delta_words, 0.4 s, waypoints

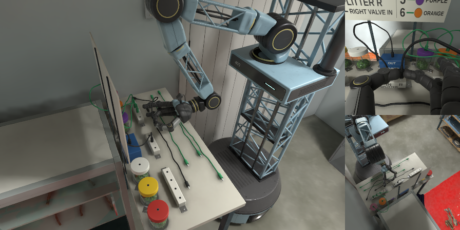R -68 735 763, -90 21 -38, -39 3 92, 5, tips 0 -16 158, 30 95 177, 0 12 160, -30 99 175. Camera 1678, 1 67 74, 100 -1 0

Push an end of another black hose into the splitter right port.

R left 16 down 16 near 10 tipnear 1 ccw 19 tipleft 4 close 5t500516490m500474480
